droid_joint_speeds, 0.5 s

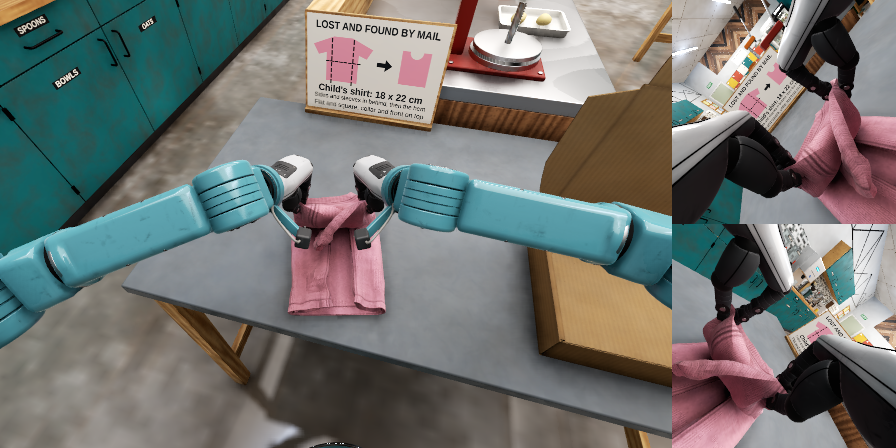R joints 68 31 -80 109 18 -67 60, 539 -56 116, 28 0 -96, 89 38 26, 0, tips 16 34 124, 22 47 125, 4 46 125. L joints 58 30 -68 111 16 -70 51, 538 66 117, 27 0 -96, -89 37 -25, 1, tips 15 -33 125, 20 -49 125, 5 -48 126. Torso joints 308. Base. Head 0 52. Camera 141 0 557, 62 0 -79, 0 -100 0

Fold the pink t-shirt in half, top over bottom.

[0.00, 0.00, 0.00, 0.01, 0.00, -0.01, 0.00, 1.00, 0.000, 0.000, 0.000, 0.000, 0.000, 0.000, 0.000, 0.000, 0.000, 0.00, 0.00, 0.00, 0.01, 0.00, -0.01, 0.00, 1.00, 0.000, 0.000, 0.000, 0.000, 0.000, 0.000, 0.000, 0.000, 0.000, 0.000, -0.010, 0.000, 0.000, 0.00, 0.00]
